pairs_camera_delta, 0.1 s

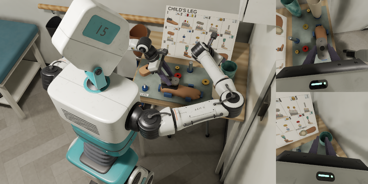R 424 -172 1446, 59 4 80, 63 59 -50, 26. L 170 -69 1497, 54 60 58, -27 78 -56, 48. Base. Camera 1285, -7 -60 -80

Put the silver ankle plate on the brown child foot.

R: position x=+0 y=+0 z=+0 | L: position x=+0 y=+3 z=+4 grip=-6 | base forward=+0 left=+0 turn_left=+0.0
